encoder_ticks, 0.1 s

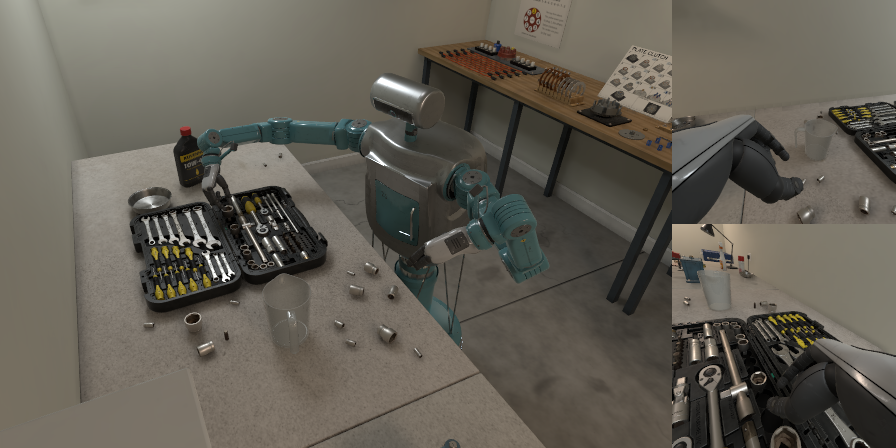R joints 94 61 -70 66 118 -74 -12, 592 -363 942, -25 45 -86, 91 41 -5, 8, tips 15 30 124, 15 63 125, 7 44 74. L joints 86 62 -16 81 97 -101 27, 519 394 1143, -6 -61 -79, -100 9 0, 17, tips 15 -24 124, 15 -70 126, 7 -43 74. Torso joints 192. Base. Camera 1190 894 1807, -53 -62 -57, -76 65 1
3114,2742,1256,2796,3391,1204,1909,8,15,30,124,15,63,125,7,44,74,3026,2755,1866,2965,3147,897,2353,17,15,-24,124,15,-70,126,7,-43,74,192,0,0,2048

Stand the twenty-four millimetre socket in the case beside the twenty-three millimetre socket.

3135,2817,1230,2860,3337,1245,1926,29,15,17,124,15,77,125,7,44,74,3023,2756,1867,2966,3147,898,2352,16,15,-25,124,15,-69,126,7,-43,74,193,0,0,2048
